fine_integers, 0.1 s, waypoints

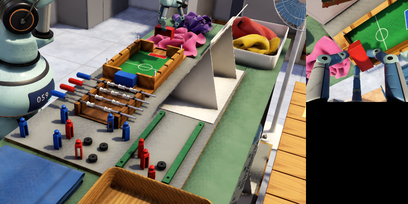R 332 486 171, -2 -9 -100, -87 -50 6, 46, tips 0 -29 146, 30 17 146, -25 14 146. Base. Camera 885 -963 726, -32 79 -52, 91 41 6
33210,48646,17149,26488,-15310,437,4564,0,-2894,14596,2984,1736,14642,-2539,1400,14574,0,0,0

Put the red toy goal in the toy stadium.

31130,53288,14701,26717,-15017,331,3138,0,-2620,14496,2359,1226,14453,-2085,1359,14474,35,-40,-6
